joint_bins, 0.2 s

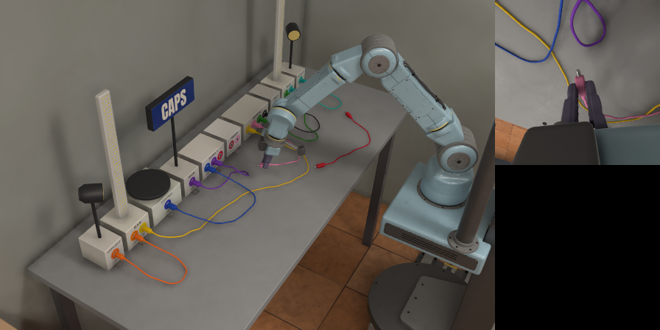R joints -26 38 2 99 -4 33 -25, 566 270 76, 19 16 -97, 63 -77 0, 11. Torso joints 464. Base. Camera -159 1543 1286, 41 -65 -64, -84 -54 1

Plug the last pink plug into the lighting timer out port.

124 132 115 120 131 132 148 0 128 128 128 128
